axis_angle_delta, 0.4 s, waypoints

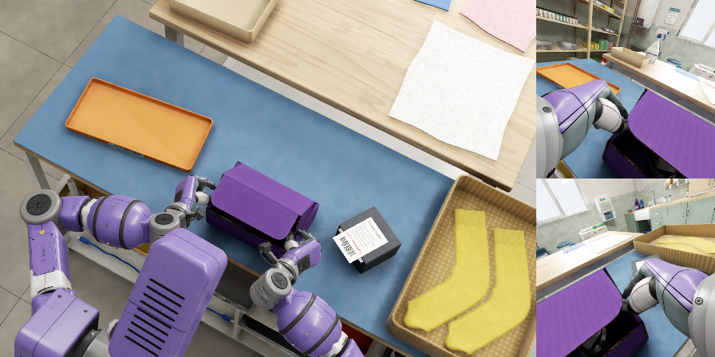R 583 -110 904, 58 48 -65, 65 -76 2, 0, tips 17 37 125, 16 54 126, 6 45 62, -10 43 56. L 584 109 905, 58 -49 -65, -66 -76 -2, 0, tips 17 -40 125, 16 -56 126, 7 -45 63, -11 -43 55. Base. Camera -120 -275 2560, 43 16 -89, 47 -88 7

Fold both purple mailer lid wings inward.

right position: -0.3 0.1 -2.2; rotation: 0.16 0.14 0.98 5.3; thumb: 0.0 3.0 -1.3; index: 0.6 -3.0 -1.6; middle: 0.0 -0.1 0.1; ring: 0.0 0.0 0.0
left position: -0.4 -0.2 -2.4; rotation: -0.08 0.19 -0.98 5.2; gripper: 0.0; thumb: -0.1 -3.0 -1.4; index: 0.5 2.8 -1.4; middle: 0.0 0.0 0.1; ring: 0.0 0.0 0.0
base: 0.0 0.0 0.0
